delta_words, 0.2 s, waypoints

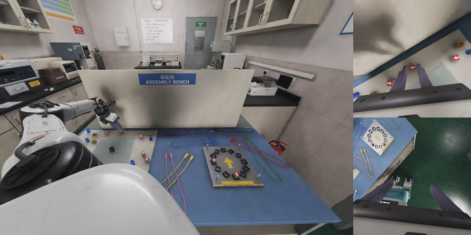R 310 49 -65, 0 100 0, 59 0 -81, 128. L -406 513 668, 13 93 34, 93 1 -38, 33. Base. Head 54 32. Camera 573, 0 53 85, 100 0 0

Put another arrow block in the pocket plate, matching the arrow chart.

R left 1 L down 22 tipaway 0 B501500500 E497500
